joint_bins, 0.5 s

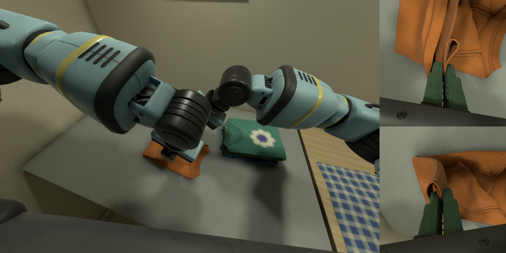R joints 115 24 -82 103 84 -65 -82, 510 36 922, 15 50 -85, -29 -80 -52, 4. L joints 144 17 -106 125 91 -87 83, 401 76 921, 28 22 -94, -32 -90 -31, 4. Torso joints 358. Base. Head 6 49. Camera 208 8 1257, 66 7 -75, 10 -99 0

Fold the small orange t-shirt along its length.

115 148 119 145 115 146 126 14 116 100 117 119 116 132 149 14 128 128 128 128 128 128
